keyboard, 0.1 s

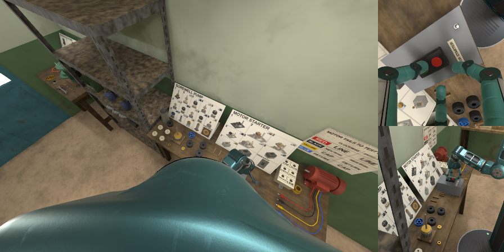R 286 785 170, 2 100 2, -100 1 8, 48, tips 0 -33 152, 26 15 151, -29 16 152. Base. Camera 912, 0 85 52, 100 0 0

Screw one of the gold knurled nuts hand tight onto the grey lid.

> a24 r3 w13 e1 z3 index 1 1 1 middle -1 1 1
